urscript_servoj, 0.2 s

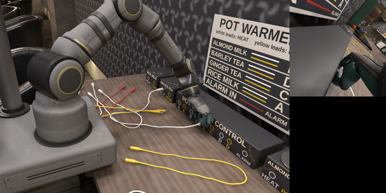R joints -26 50 -19 92 -32 49 128, 526 -24 845, 11 -1 -99, -1 -100 1, 1, tips 14 30 90, 15 48 92, 6 38 52. Torso joints 572. Base. Camera 7 -549 1301, 42 79 -45, 89 -45 5
servoj([-0.4467, 0.8697, -0.3332, 1.5978, -0.5507, 0.8475, 2.2333])
rq_move(253)
set_thumb([0.014, 0.030, 0.090])
set_index([0.015, 0.048, 0.092])
set_middle([0.006, 0.038, 0.052])
set_torso([0.572])
set_base([0.000, 0.000, 0.0000])

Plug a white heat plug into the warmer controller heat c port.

servoj([-0.4424, 0.8812, -0.3281, 1.5718, -0.5478, 0.8546, 2.2251])
rq_move(255)
set_thumb([0.018, 0.045, 0.082])
set_index([0.019, 0.032, 0.082])
set_middle([0.006, 0.038, 0.053])
set_base([0.000, 0.000, 0.0002])
